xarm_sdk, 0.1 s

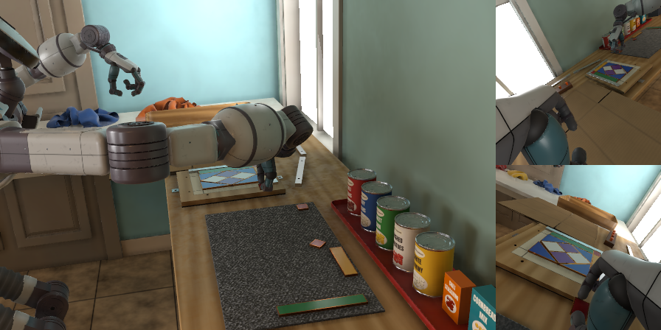R 813 -170 50, -17 7 -98, 10 99 5, 11, tips 25 34 134, 26 77 136, 9 54 81. L 480 441 222, -7 -16 -98, -91 41 0, 19, tips 25 -31 133, 25 -86 135, 9 -54 93. Camera 447 -1509 641, 22 91 -35, 97 -26 -6
right.set_servo_cartesian([812.8, -170.5, 50.4, 177.1, -9.9, 174.5])
right.set_gripper_position(79)
right.move_thumb(24.6, 34.3, 134.2)
right.move_index(26.2, 77.3, 135.6)
right.move_middle(9.0, 54.2, 80.9)
left.set_servo_cartesian([480.0, 441.4, 222.2, -179.9, -10.0, -114.4])
left.set_gripper_position(133)
left.move_thumb(24.6, -31.1, 133.1)
left.move_index(25.2, -85.9, 135.1)
left.move_middle(8.8, -54.4, 92.8)

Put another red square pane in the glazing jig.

right.set_servo_cartesian([831.1, -116.0, 49.1, 175.2, -9.8, 175.3])
right.set_gripper_position(0)
right.move_thumb(25.4, 45.8, 128.6)
right.move_index(28.6, 65.2, 129.6)
right.move_middle(8.9, 55.3, 79.2)
left.set_servo_cartesian([479.8, 441.2, 221.7, -179.9, -10.0, -114.4])
left.move_middle(8.2, -54.0, 92.1)
